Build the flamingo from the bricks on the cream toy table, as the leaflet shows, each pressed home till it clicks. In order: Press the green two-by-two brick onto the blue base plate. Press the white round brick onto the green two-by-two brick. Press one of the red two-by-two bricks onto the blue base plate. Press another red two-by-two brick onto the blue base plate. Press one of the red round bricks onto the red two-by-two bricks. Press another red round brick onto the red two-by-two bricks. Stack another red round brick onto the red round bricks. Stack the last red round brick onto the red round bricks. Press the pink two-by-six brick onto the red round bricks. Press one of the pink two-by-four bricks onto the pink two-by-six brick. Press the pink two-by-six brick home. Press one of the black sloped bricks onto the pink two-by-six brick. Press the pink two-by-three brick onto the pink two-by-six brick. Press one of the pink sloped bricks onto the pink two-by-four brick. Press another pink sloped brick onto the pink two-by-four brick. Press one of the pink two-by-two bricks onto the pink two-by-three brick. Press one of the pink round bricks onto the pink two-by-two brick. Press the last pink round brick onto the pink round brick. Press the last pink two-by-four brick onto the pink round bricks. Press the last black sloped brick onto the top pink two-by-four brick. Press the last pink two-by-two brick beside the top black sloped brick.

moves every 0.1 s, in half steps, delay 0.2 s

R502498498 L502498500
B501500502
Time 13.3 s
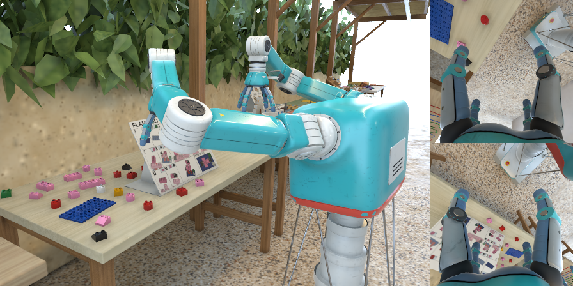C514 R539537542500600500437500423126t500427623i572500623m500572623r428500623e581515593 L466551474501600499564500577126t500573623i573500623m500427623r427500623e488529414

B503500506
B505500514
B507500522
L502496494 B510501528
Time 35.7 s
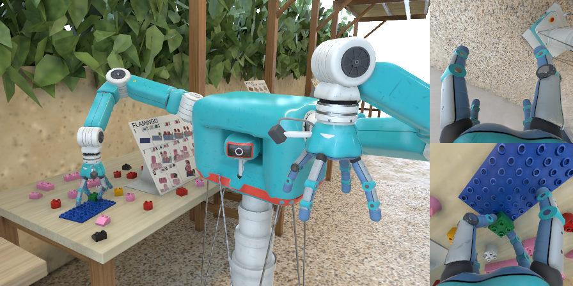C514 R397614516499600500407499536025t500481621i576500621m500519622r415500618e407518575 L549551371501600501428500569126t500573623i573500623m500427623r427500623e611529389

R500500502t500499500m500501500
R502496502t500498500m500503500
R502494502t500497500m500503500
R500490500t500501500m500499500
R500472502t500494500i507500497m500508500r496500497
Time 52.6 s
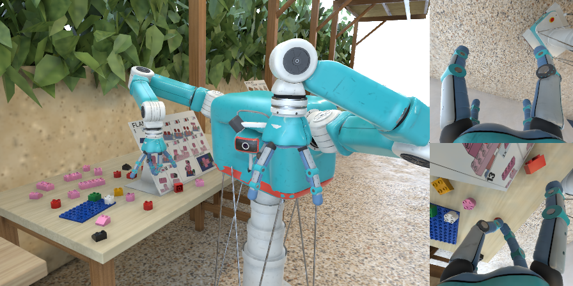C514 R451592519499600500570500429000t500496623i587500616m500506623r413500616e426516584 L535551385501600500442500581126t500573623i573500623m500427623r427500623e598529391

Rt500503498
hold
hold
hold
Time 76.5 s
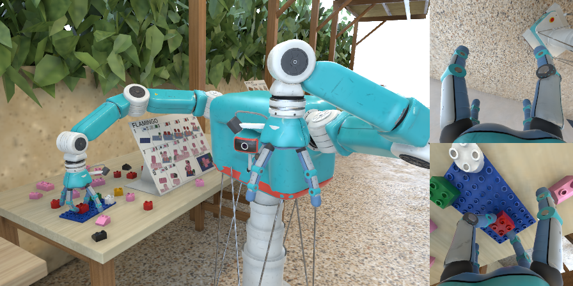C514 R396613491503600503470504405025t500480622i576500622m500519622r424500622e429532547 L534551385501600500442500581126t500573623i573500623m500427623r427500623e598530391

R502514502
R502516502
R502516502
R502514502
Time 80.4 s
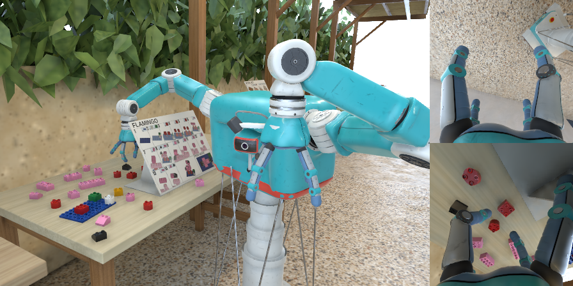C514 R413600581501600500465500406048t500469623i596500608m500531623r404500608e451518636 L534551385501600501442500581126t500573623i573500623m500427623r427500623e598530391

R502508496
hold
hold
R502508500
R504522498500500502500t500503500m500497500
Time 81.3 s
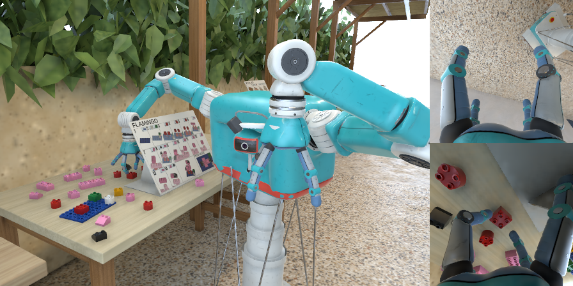C514 R414611578500600500465500406044t500471623i596500608m500529623r404500608e446518631 L534551385501600500442500581126t500573623i573500623m500427623r427500623e598530391

Rt500504500m500496500
Rt500504500m500496500
Rt500504500m500495500
Rt500504500r499500499
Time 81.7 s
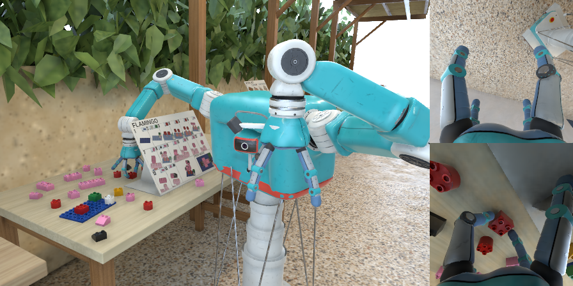C514 R414615578500600500465500406037t500476623i596500609m500525623r404500609e444519629 L534551385501600500442500581126t500573623i573500623m500427623r427500623e598530391

Rt500504500m500495500
R500494502t500501499m500497499
R500476504t500505497i498500502m500492496r502500502
R500452508t500509495i495500504m500486493r505500504
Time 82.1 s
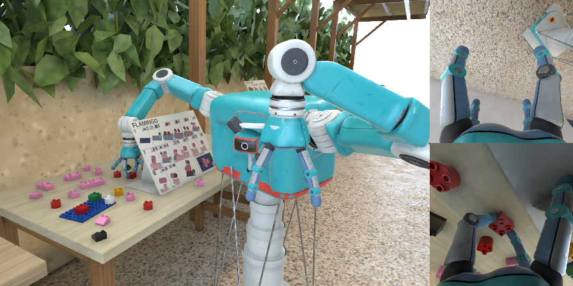C514 R414615578500600500465500406029t500479623i596500609m500522623r404500608e444519629 L534551385501600500442500581126t500573623i573500623m500427623r427500623e598530391

R499432516500498500500t500510496i495500504m500486494
R493418520i495500504r505500504
R480412509500496500500i495500504r505500504
R468414492500490500500i495500504r505500504
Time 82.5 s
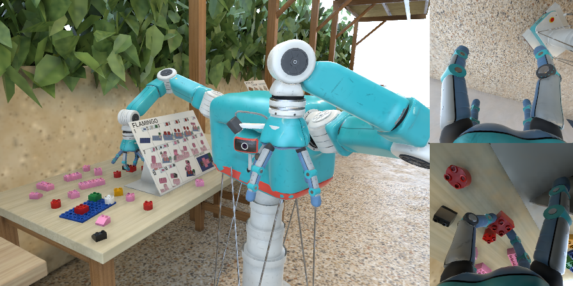C514 R413606580500600500465500406027t500480622i592500612m500520622r408500612e449518634 L534551385501600500442500581126t500573623i573500623m500427623r427500623e598530391

R452438463500474500500i494500504r506500504
R440466437500456500500r506500504
R437492419500448500500r506500504
R441508413500448500500i497500502r506500503
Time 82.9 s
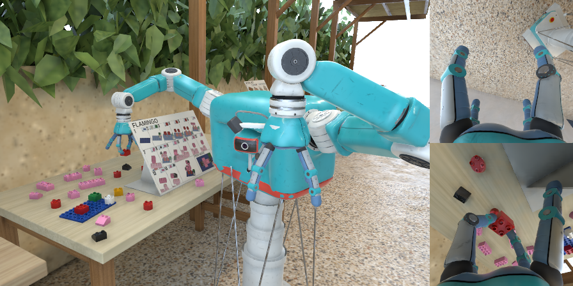C514 R406589578500600500475500403027t500480622i587500616m500520623r413500616e449516634 L534551385501600500442500581126t500573623i573500623m500427623r427500623e598530391

R451516407500446500500i496500502r504500502
R461518402500446502500
R474518397500446502500i498500501r503500501
R488518394498446502500i498500501
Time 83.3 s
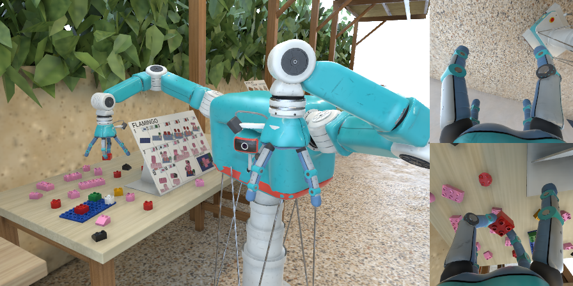C514 R393590559501600500515500401027t500480622i582500619m500520623r420500620e435515614 L534551385501600500442500581126t500573623i573500623m500427623r427500623e598530391

R502516396498446502500i497500501r503500501e473508413
R514516395500446500500
R524516397500448500500
R531520400500448502500i498500501r501500501
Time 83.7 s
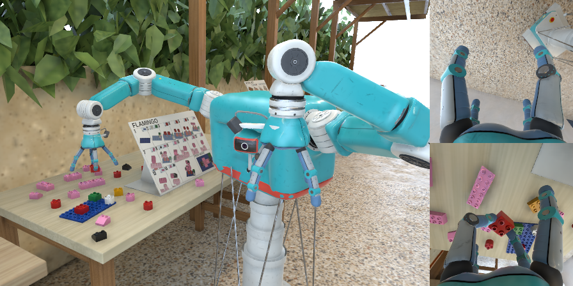C514 R390595535500600500554500416027t500480622i578500621m500520623r423500621e427517594 L534551385501600500442500581126t500573623i573500623m500427623r427500623e598530391

R529520408498450502500
R527522416498454500500e498518428
R522528433500460500500e501522440
R517530451500468502500e500528456
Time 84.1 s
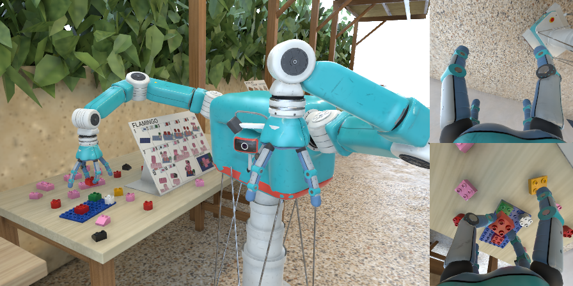C514 R396600513500600500582500443027t500480622i576500622m500520623r424500622e424522576 L534551385501600500442500581126t500573623i573500623m500427623r427500623e598530391

R509520477500484500500e501516476
R502504494498496500500
hold
R502496502
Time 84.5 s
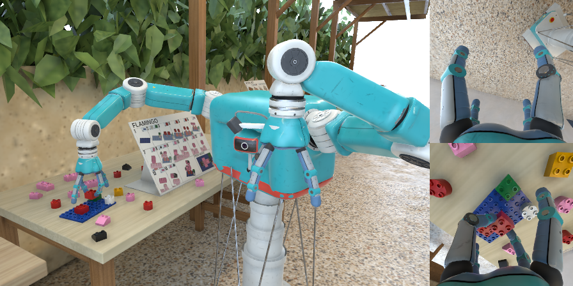C514 R400606502501600500593500464027t500480622i575500622m500520623r425500622e424526566 L534551385501600500442500581126t500573623i573500623m500427623r427500623e598529391

R502498502t500512495i501500499m500483492r499500499
R502504502t500519489i503500499m500472483r497500499
R502514502500498500500t500524485i502500499m500467477r498500499
R502518500i501500500m500467477r500500499
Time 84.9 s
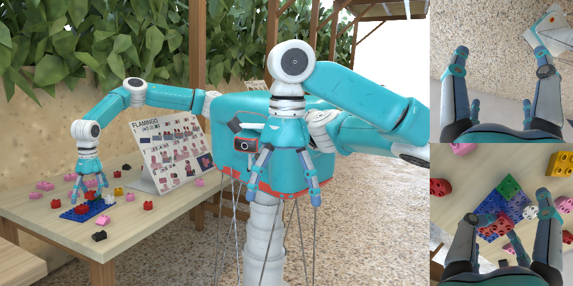C514 R400606502500600500593500464027t500481622i575500622m500520623r425500622e424526566 L534551385501600500442500581126t500573623i573500623m500427623r427500623e598529391

R500518500t500524485i498500500m500466476r501500500
R500516500r501500500
R502514500i499500500
R502510500
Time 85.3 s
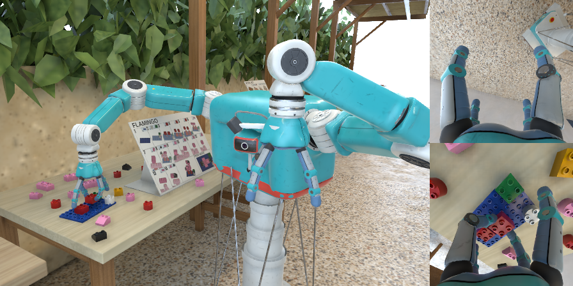C514 R400610502500600500594499465025t500482622i577500621m500520622r424500621e424529566 L534551385501600501442500581126t500573623i573500623m500427623r427500623e598529391

R502508502
hold
hold
R500498502
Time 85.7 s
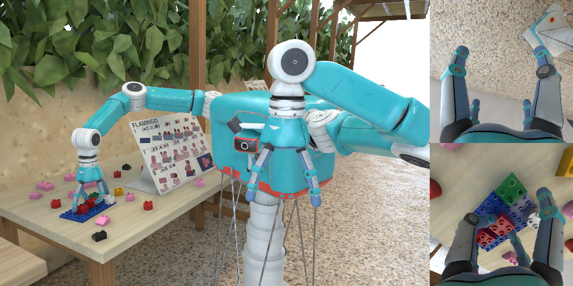C514 R400613502501600500594499465025t500482622i576500621m500520622r424500621e424531565 L534551385501600500442500581126t500573623i573500623m500427623r427500623e598529391

R500496504500502500500
hold
R500498502
hold
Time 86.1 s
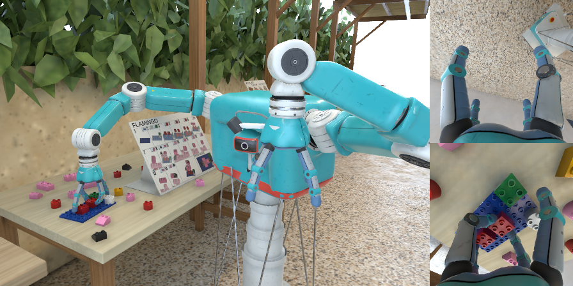C514 R400613502501600500593499464025t500482622i576500621m500520622r424500621e424531565 L534551385501600501442500581126t500573623i573500623m500427623r427500623e598529391

hold
R502502500
R502506500
R502512500
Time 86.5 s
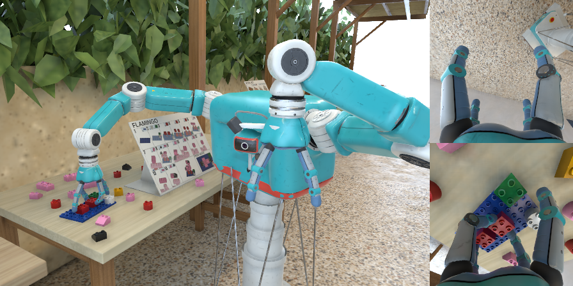C514 R400613502501600500593499464025t500482622i576500621m500520622r424500621e424531565 L534551385501600500442500581126t500573623i573500623m500427623r427500623e598529391

R502514502
R502514502
R502514502
R502516502
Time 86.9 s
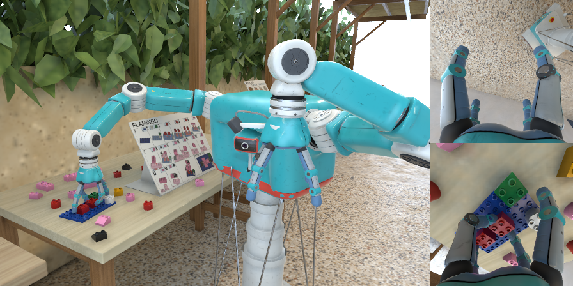C514 R400614502500600499593500464025t500482622i576500621m500520622r424500621e424531565 L534551385501600500442500581126t500573623i573500623m500427623r427500623e598529391

R502516502
R502516502
hold
hold
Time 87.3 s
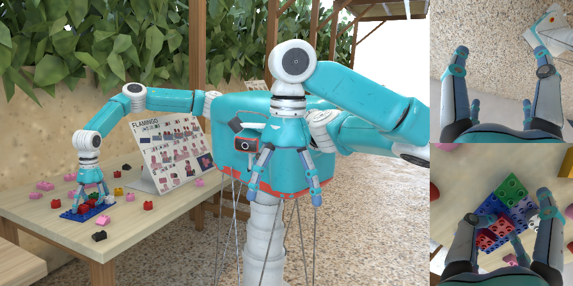C514 R400614502500600499593500464025t500482622i576500621m500520622r424500621e424532565 L534551385501600500442500581126t500573623i573500623m500427623r427500623e598529391

R500502500t500512494m500481491
R502502502t500501500m500499500
Rt500499500m500501500
R502500502t500498500m500502500
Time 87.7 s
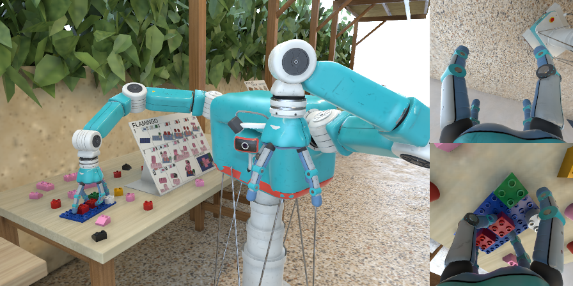C514 R400614502500600499593500464025t500481622i576500621m500520622r424500621e424532565 L534551385501600500442500581126t500573623i573500623m500427623r427500623e598529391

R500496502t500497500m500503500
R500490500t500500499i501500499m500499500r499500499
R500472502t500493500i508500496m500506500r492500496
R500454506t500492501i511500494m500507501r489500494
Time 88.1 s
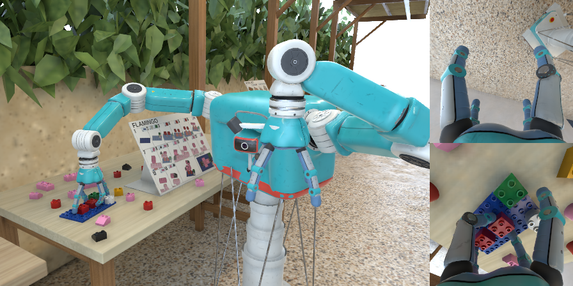C514 R400614502501600500593499464031t500478622i576500621m500523622r424500621e423532565 L534551385501600501442500581126t500573623i573500623m500427623r427500623e598529391

R497444524i515500491r485500491
R495446546t500496501i510500494r488500492
R490458571i508500495m500502500r491500493e502466564
R485474587502502500500i505500496r495500496
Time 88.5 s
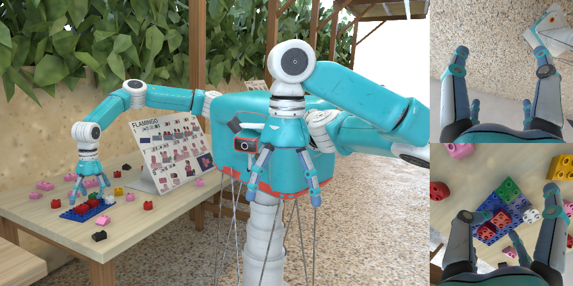C514 R400606505500600500593500464044t500471623i586500616m500529623r414500616e424527569 L534551385501600501442500581126t500573623i573500623m500427623r427500623e598529391

R483486595i503500497m500501500r497500497
R483494599i503500498
R488496603r499500499
R492498603500502500500e520490581
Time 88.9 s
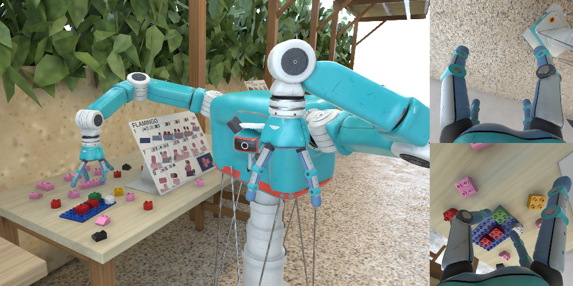C514 R396600522500600500593500463048t500469623i594500611m500531623r405500609e424522585 L534551385501600501442500581126t500573623i573500623m500427623r427500623e598529391

R498500602e524490577
R505500600e530494580
R516500601e537496582
R523500599500502498500e542494580
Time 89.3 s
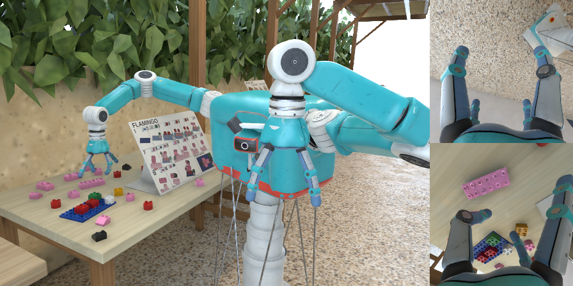C514 R394600545500600500593500462048t500469623i596500609m500531623r404500608e428520603 L534551385501600501442500581126t500573623i573500623m500427623r427500623e598529391

R533500596
R543500592502502500500
R551500589
R555500585
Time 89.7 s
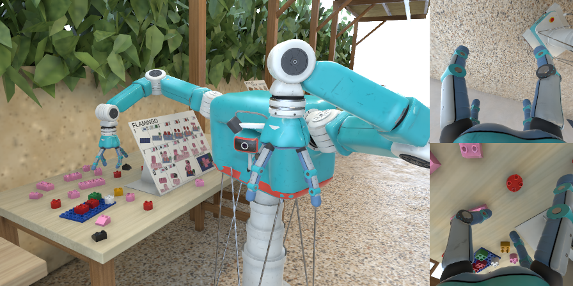C514 R398601566501600500592499461048t500469623i596500608m500531623r404500608e437519621 L534551385501600501442500581126t500573623i573500623m500427623r427500623e598529391

R559502581500502500500
R560504579
R556508575
R550512567
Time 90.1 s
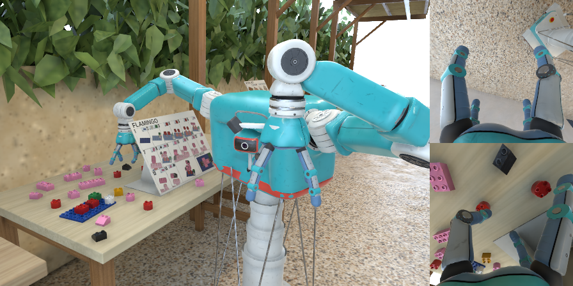C514 R410601585500600500592500460048t500469623i596500608m500531623r404500608e452519637 L534551385501600501442500581126t500573623i573500623m500427623r427500623e598529391

R541518554500502498500e550502527
R530522538e533506518
R515514521
hold
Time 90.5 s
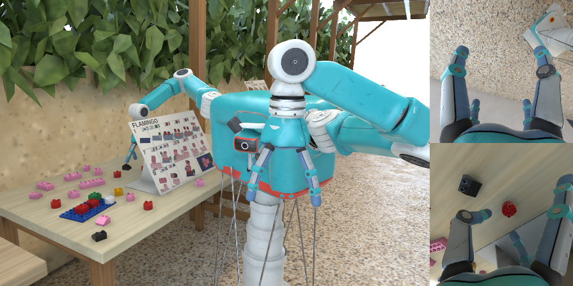C514 R421604600500600500591500460048t500469623i596500608m500531623r404500608e466519646 L534551385501600501442500581126t500573623i573500623m500427623r427500623e598529391

hold
R502498500
R502500500
R502510500500500502500
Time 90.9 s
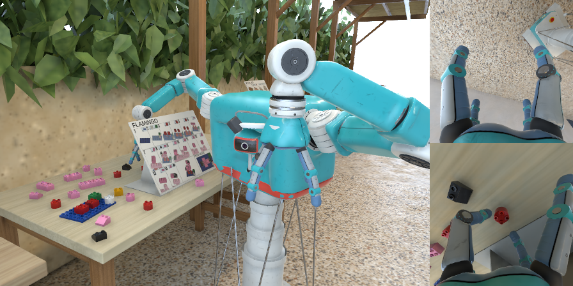C514 R422606603501600500591499459048t500469623i596500608m500531623r404500608e468519648 L534551385501600500442500581126t500573623i573500623m500427623r427500623e598529391

R502522498t500503500m500497500
R502530498t500504499i499500501m500495499
R500532500t500503500i500500501m500497500
R500524502t500504500m500495500
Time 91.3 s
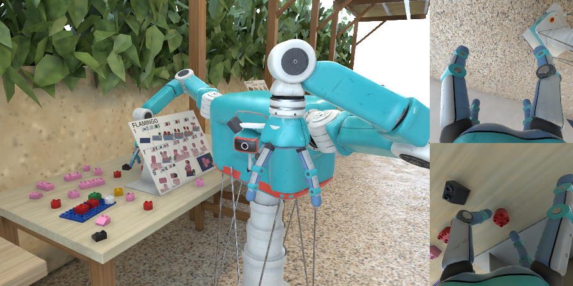C514 R423610602500600500591500459045t500471623i596500608m500530623r404500608e467519647 L534551385501600500442500581126t500573623i573500623m500427623r427500623e598529391

R502516500t500504500
Rt500504500m500495500
R500500502t500504500i501500499m500495500
Rt500504500m500495500
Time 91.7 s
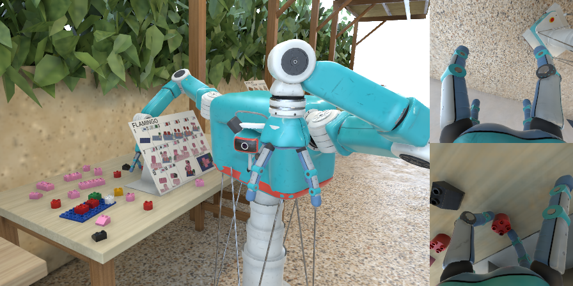C514 R423615602500600500591500459036t500476623i595500610m500525623r404500608e464519645 L534551385501600500442500581126t500573623i573500623m500427623r427500623e598529391

Rt500504500m500495500
R500494500t500501500m500498499
R500474498t500504498i500500499m500492497r500500501
R496452492t500508496i497500502m500487494r503500502
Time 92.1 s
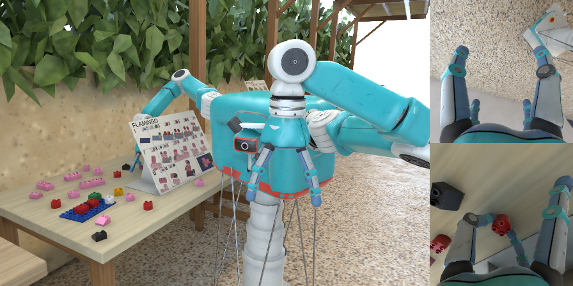C514 R423615602500600500591500459029t500479623i595500610m500521624r404500608e463519645 L534551385501600500442500581126t500573623i573500623m500427623r427500623e598529391

R482442473t500510495i495500504m500485493r505500504
R465448452t500511495i495500504m500485493r505500504
R450462433500498500500t500510496i497500502r505500504
R444474421i498500502r505500504
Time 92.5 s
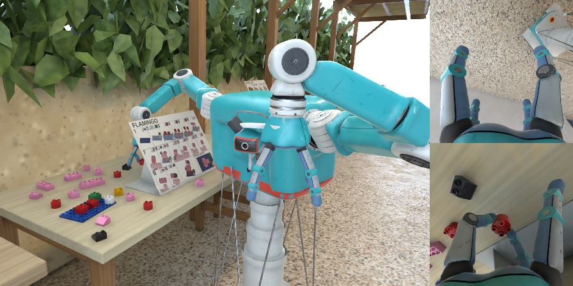C514 R420606598500600500591500459027t500480622i589500615m500520623r407500611e465519646 L534551385501600500442500581126t500573623i573500623m500427623r427500623e598529391

R439482415r506500504
R437488411r506500504
R441492409500498500500i499500500r506500503e426496422
R445494407i498500501r506500503e433494418
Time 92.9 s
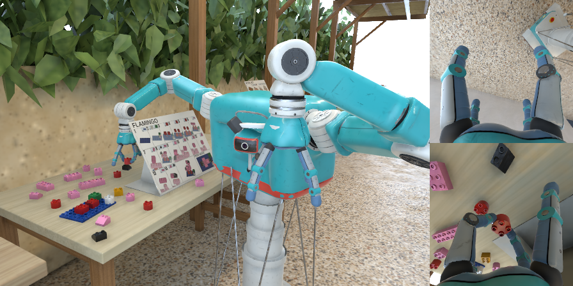C514 R407601580500600500592500460027t500480623i585500617m500520623r413500616e450519636 L534551385501600500442500581126t500573623i573500623m500427623r427500623e598529391

R451494405i497500502r506500503
R459496402500498502500i496500502
R466496398
R476494395r503500502
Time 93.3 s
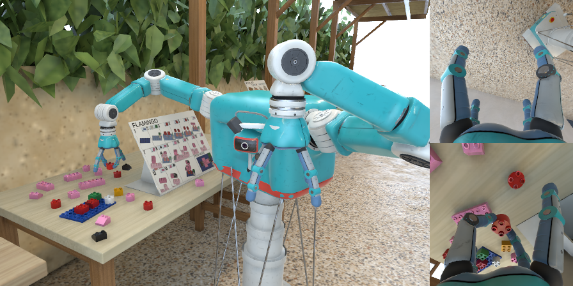C514 R396600559500600501592500461027t500480623i583500619m500520623r420500619e435519617 L534551385501600500442500581126t500573623i573500623m500427623r427500623e598529391

R486494395i497500501e469504408
R492494392498498500500e475506405
R500494392i496500502r502500501e481510407
R508496393e487514409
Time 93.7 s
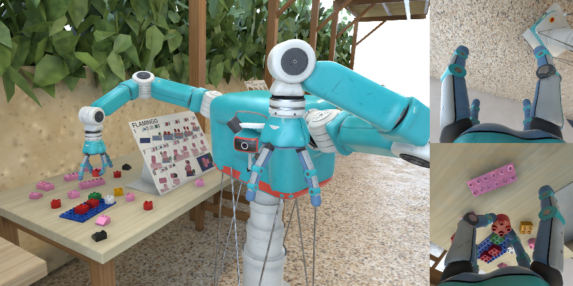C514 R391600536500600501593500462027t500480623i578500621m500520623r423500621e426521597 L534551385501600500442500581126t500573623i573500623m500427623r427500623e598529391

R512496393500498502500e495512410
R514498395e501512406
R515500401
R513506409
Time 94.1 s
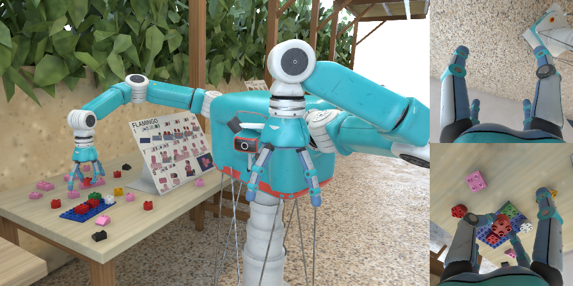C514 R393600512500600501593500463027t500480623i575500622m500520623r424500622e424524577 L534551385501600500442500581126t500573623i573500623m500427623r427500623e598529391

R510516427498498500500
R507522446
R504514472
hold
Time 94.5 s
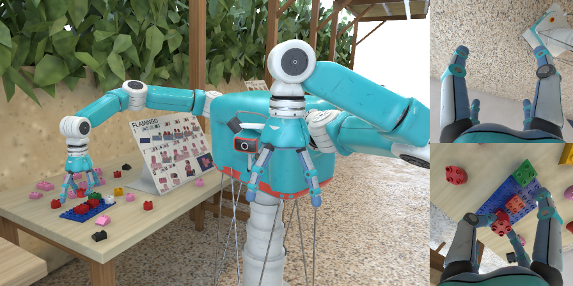C514 R395603493500600500593500464027t500480623i575500622m500520623r424500622e426528558 L534551385501600500442500581126t500573623i573500623m500427623r427500623e598529391

hold
hold
R500504502500498500500t500513494i501500499m500482491r499500500
R498512502t500520489i503500499m500471483r498500499
